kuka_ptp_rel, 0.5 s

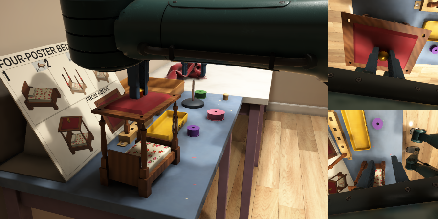R joints 89 41 -78 105 -88 101 -42, 447 -166 207, 1 0 -100, -97 -26 -1, 35. L joints 90 15 -81 82 88 -99 67, 491 24 197, 1 0 -100, 0 -100 0, 21. Torso joints 363. Base. Camera 136 566 391, 45 -83 -34, -88 -48 0

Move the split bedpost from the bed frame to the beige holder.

R: PTP_REL {A1 -0.10, A2 -5.49, A3 -0.56, A4 -1.19, A5 -0.57, A6 -0.38, A7 8.30}
L: PTP_REL {A1 1.09, A2 3.47, A3 0.90, A4 -12.80, A5 -1.43, A6 -0.85, A7 -16.33}
L: GRIP(8.7)
